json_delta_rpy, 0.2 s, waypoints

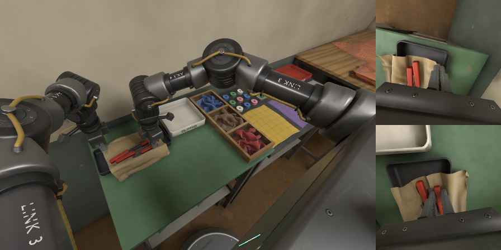R 572 17 25, 0 0 -100, -100 -5 0, 15. L 659 191 46, 0 0 -100, 100 -8 0, 2. Base. Camera 161 175 615, 52 -43 -74, -60 -80 5

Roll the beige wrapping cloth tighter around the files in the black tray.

{"right": {"position": {"x": 0.0, "y": -2.6, "z": 4.8}, "rotation": {"roll": -1.5, "pitch": 0.2, "yaw": 0.0}, "grip": 0.07}, "left": {"position": {"x": 0.1, "y": 0.1, "z": -0.1}, "grip": 0.03}}
